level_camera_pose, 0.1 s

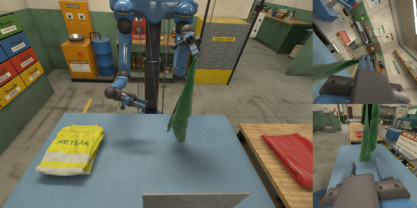R -47 598 694, 95 23 -20, -14 -24 -96, 60. L 191 249 653, 5 17 -98, -60 -79 -17, 2. Base. Camera 1690, 3 65 76, 100 -5 0
R488649423595523480486476404060 L548562413505517402440421483002 B500500500

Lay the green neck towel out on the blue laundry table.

R489650422597520485489481402060 L548562413504517402451415483001
